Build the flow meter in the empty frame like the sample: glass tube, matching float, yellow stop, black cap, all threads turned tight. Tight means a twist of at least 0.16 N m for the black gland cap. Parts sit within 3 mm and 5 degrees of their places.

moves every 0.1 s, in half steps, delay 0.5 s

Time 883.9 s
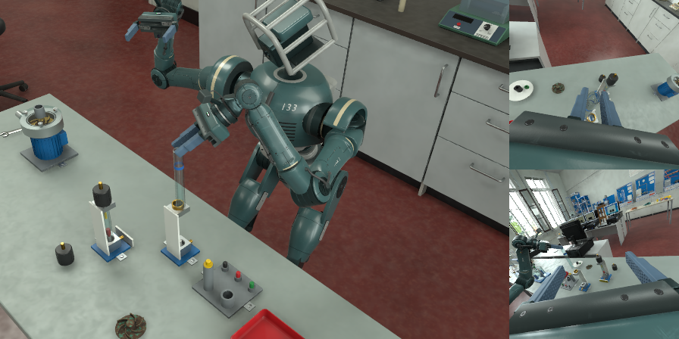C538 R424677628477508403404511524110e426745698 L458694512424560474467500595023e543722515

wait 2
L493502517
L484504533
L484508534
L489512524
L496518511
L498524504
L500530500
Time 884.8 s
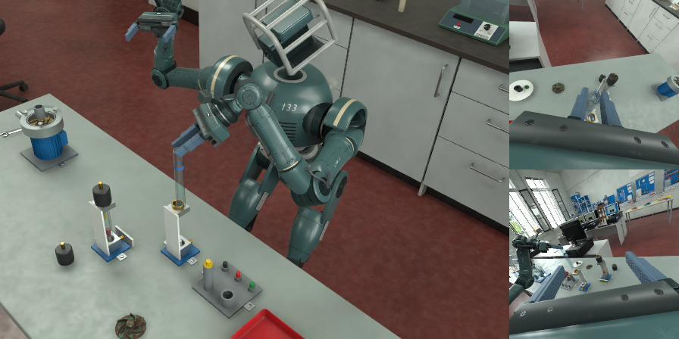C538 R424677628477508403404511524110e426745698 L457694514424560474467500595023e541723516

L500540500
L500558500
L500574500e516558500
L500584500e522566501
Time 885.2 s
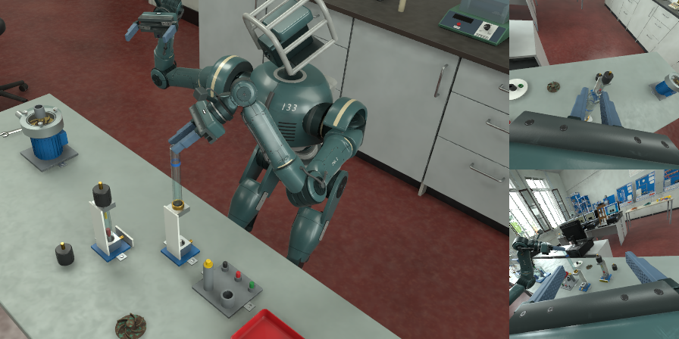C538 R424677628477508403404511524110e426745698 L455698519424560474467500595023e541725516

L501586498e526564503
L501584498e527560505
L500576500
L500560500
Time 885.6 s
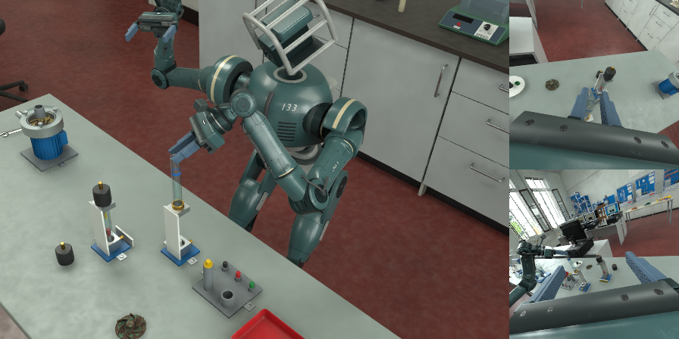C538 R424677628477508403404511524110e426745698 L455708519424559474467500595023e544734516

L501544498
L501534498
L501530498
L501528498
